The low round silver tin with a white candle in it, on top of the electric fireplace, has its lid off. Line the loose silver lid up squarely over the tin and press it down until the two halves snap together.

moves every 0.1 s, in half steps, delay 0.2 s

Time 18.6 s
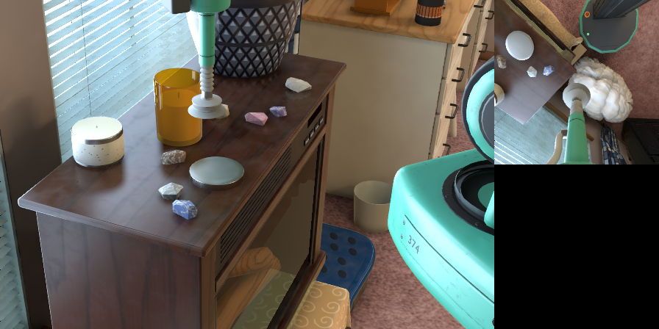C531 R492599453500600500544501410040e549492413

hold
R501502508500504502500
R503506520503510504500
R506514540505518505500
R511522559507526509500
R513530573508532511500
R514536577508534511500
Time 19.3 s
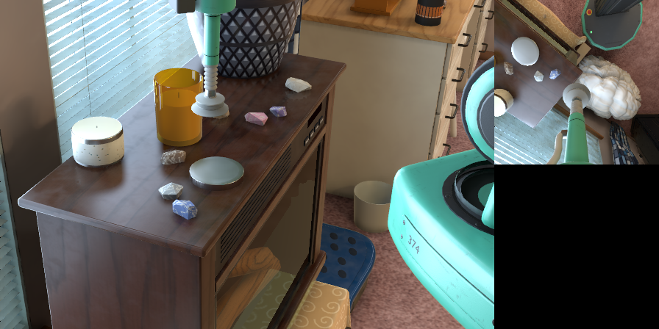C531 R494602461496600504533505406040e549493415

R510540579510534511500
R510544579510534511500
R508554578510532511500
R505562576510530511500
R502572570509526509500
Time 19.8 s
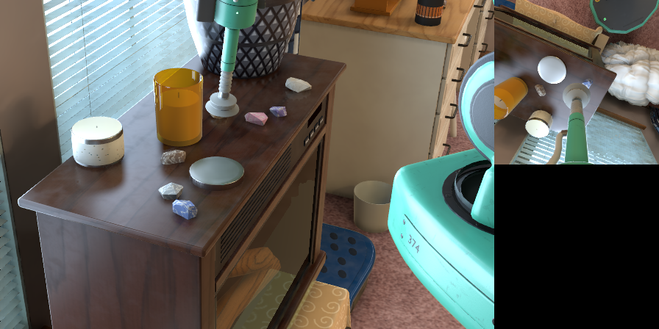C531 R496612480489599512505512401040e547496423

R499578559507522507500
R496572541505514505500
R494556525505508503500
R496534511
R498514500
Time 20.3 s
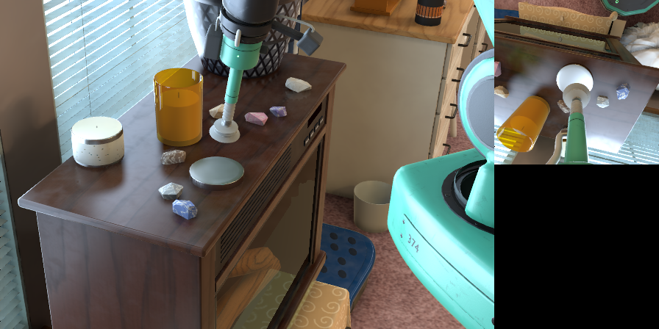C531 R496632496485597519484517403040e538507439

hold
hold
hold
hold
hold
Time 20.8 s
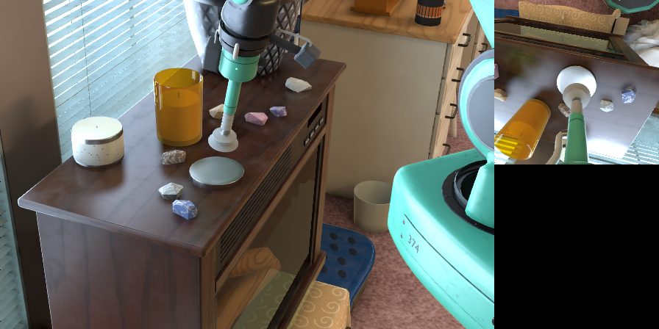C531 R496633496485597520484518403040e538508440

R500498498
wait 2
R498502498
R496516503
R495534505
R493548509
R493552509
R493546509
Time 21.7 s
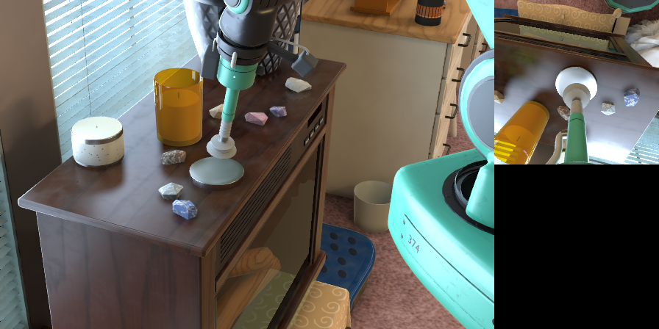C531 R495638497485597520484518403040e536510442

R495536507
R495528505
R496526503
R500518498
hold
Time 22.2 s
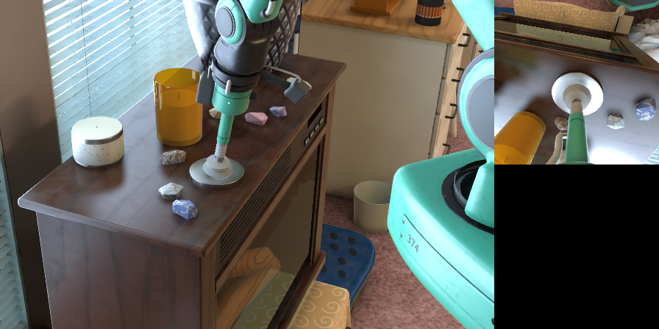C531 R493648499485597520484518403040e532517448

R503504493
hold
R503502493500500500460
hold
hold
hold
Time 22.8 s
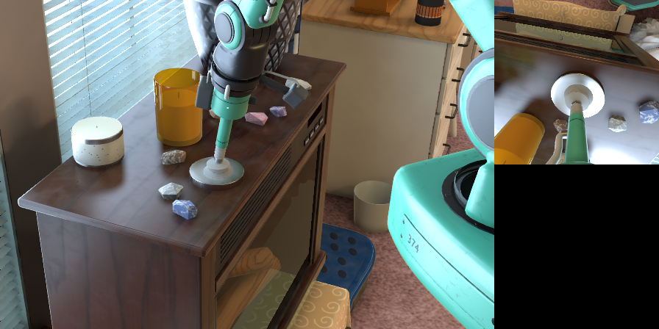C531 R493650500485597520484518403040e531519449

hold
hold
hold
hold
R495500505
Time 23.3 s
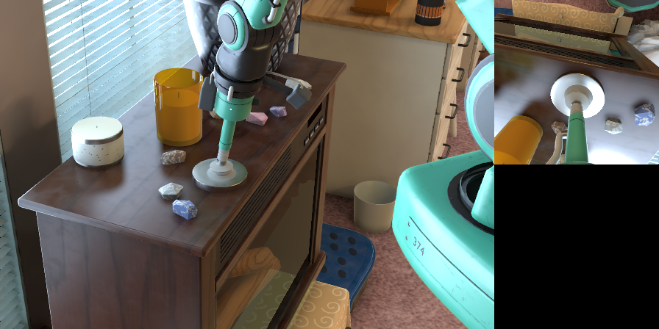C531 R494650498485597520484517403000e531519449

R493482505502498502500
R490462503505496503500
R482436505505494505500
R471424508505494505500
R448426518507492505500
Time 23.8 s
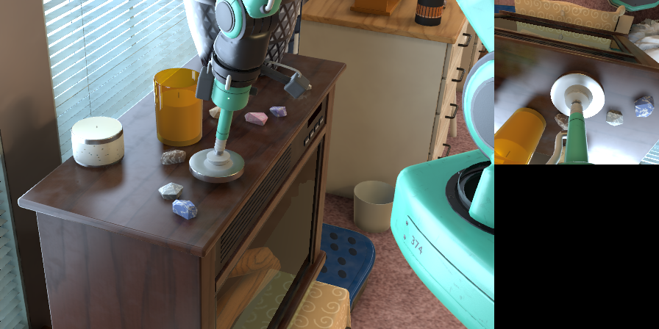C531 R493644499484597520486518403000e532517447

R425444523507490505500
R407470528507490507500
R398490532507490507500
R396500532507490507500
R396502532509490507500
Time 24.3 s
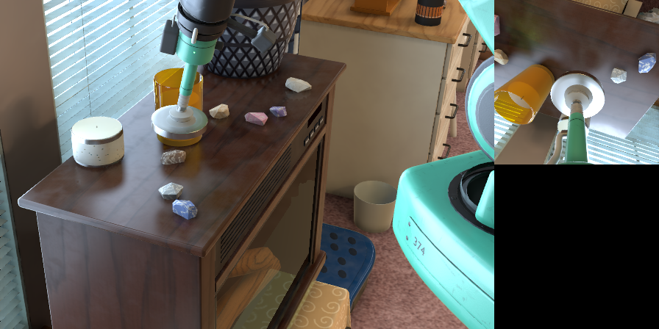C531 R476630504479595523493522403000e531513443

R397506530509492509500
R403510527507492507500
R425516523
R444518518503498504500
R469514511
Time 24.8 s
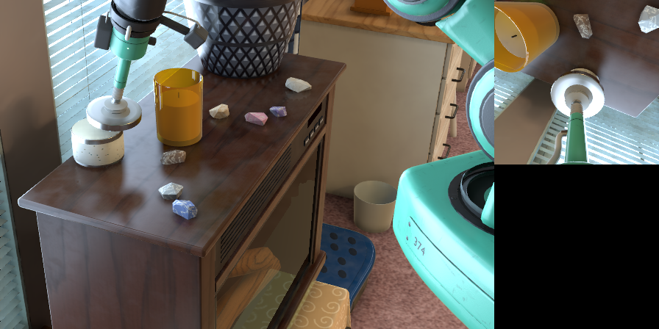C531 R451631511473593526500527404000e519527447

R488506504503500504500
R496500503
hold
R494502503
R494512503502500502500
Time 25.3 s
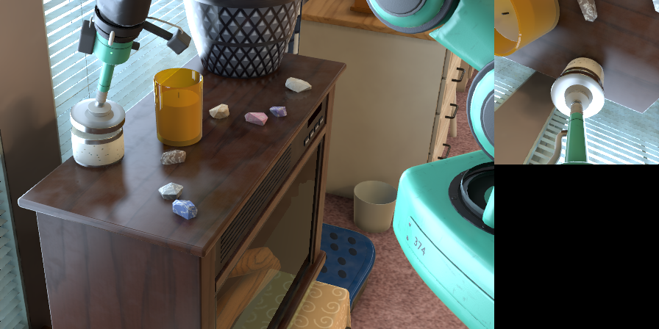C531 R447632513472592526500527404000e516533448

R494520503
R494522503
R494516503
R494510503
R494506503
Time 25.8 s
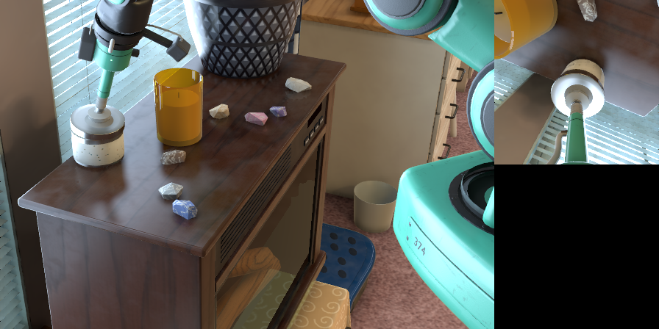C531 R446636513472592527499527404000e515534449

R493504505
R493504505498500498500
R493504505495500497500
R493506505495500493500
R493506505493500493500
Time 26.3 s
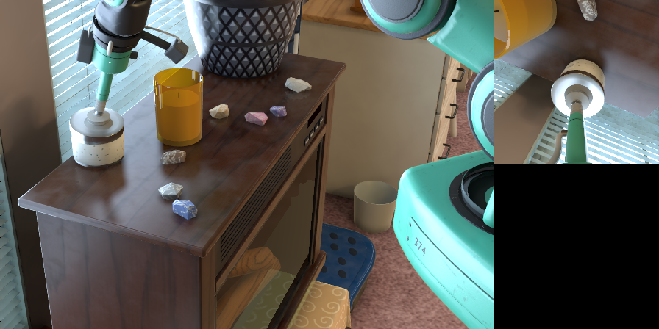C531 R446637513473593525500526403000e514536449

R494508503493500493500
R494508503495500495500
R494508503497500494500
R494516503498500498500
R494524503
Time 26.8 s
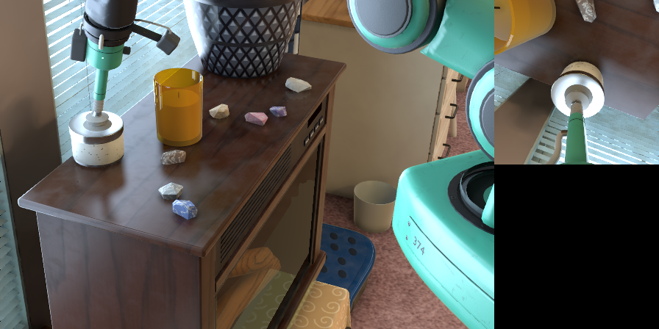C531 R446638513481596518502519402000e512544451

R496532503
R496540503
R496546503
R496552503
R496554503
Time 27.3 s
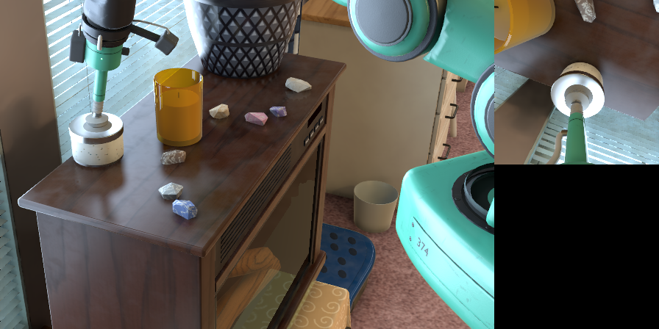C531 R446639513481596518501519402000e511546452

hold
hold
R496550501
R496538501
R496524501
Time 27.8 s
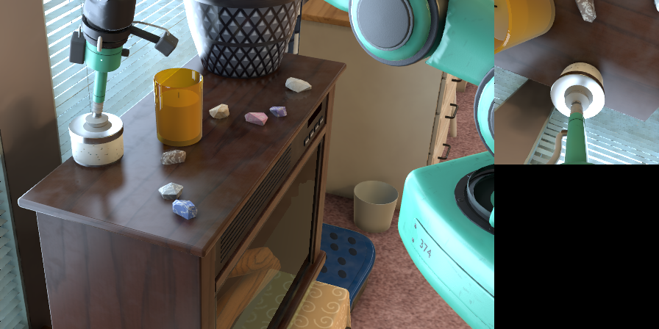C531 R445639514481596518501519402000e511548452

R498510500
R498498502
R496494503
R496490503
hold
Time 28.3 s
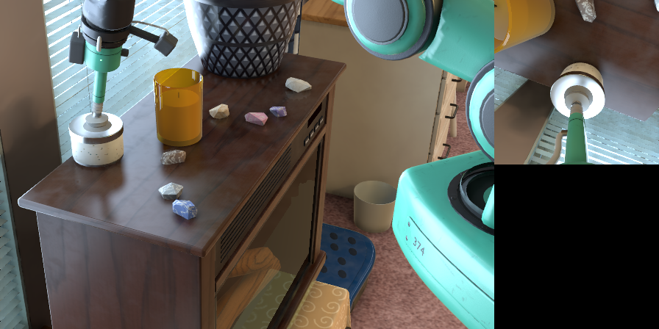C531 R445639514481597517502518402000e512546452

hold
hold
hold
R494506503
R494510503
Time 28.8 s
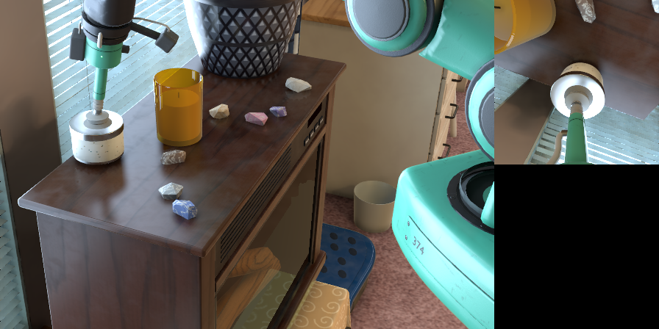C531 R446638513481597517502518402000e512545452

R496510503
R496508503
hold
hold
R496506503500500498530
hold
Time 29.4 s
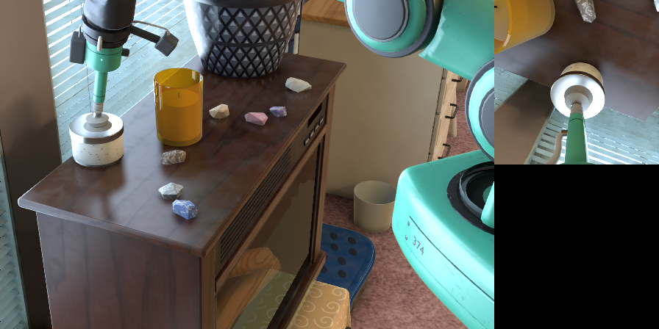C531 R446639513481597518502518402000e512545452

hold
hold
hold
hold
hold
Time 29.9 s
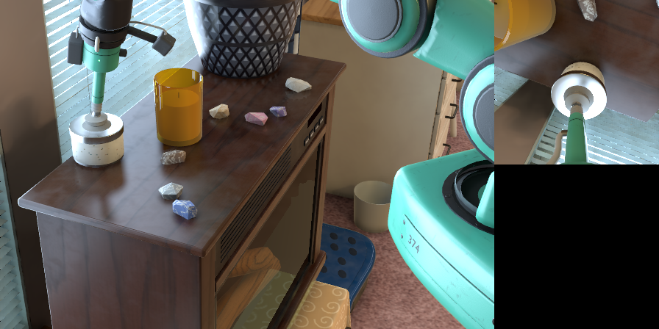C531 R445640514482597517502518402040e512545452

hold
R501504496
R503500495
R505490493
R507474491
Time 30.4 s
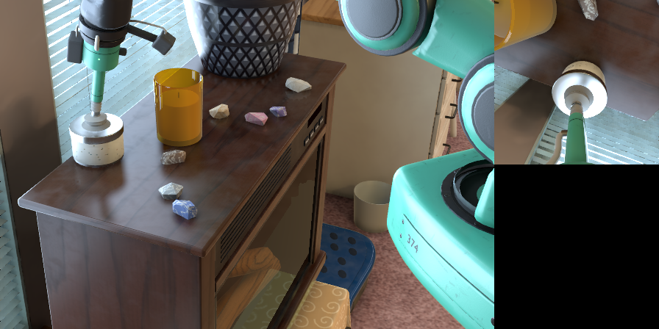C531 R445639514482597518502518402040e512544451

R512454486
R518432483
R526422474
R539426462
R542438459
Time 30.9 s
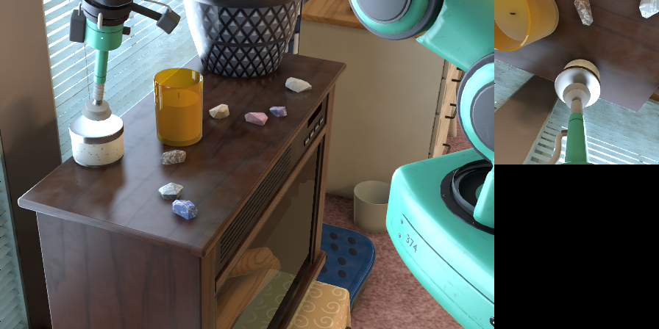C531 R448626511482597518502518402040e516532448

R537454466
R523474478
R509488491
R502498498
hold
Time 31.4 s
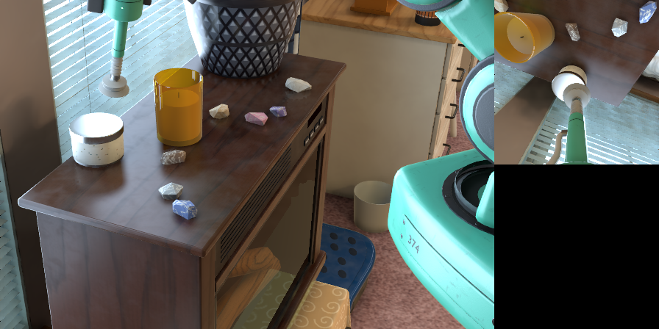C531 R456616504481597518502519402040e522519442

hold
hold
hold
hold
hold
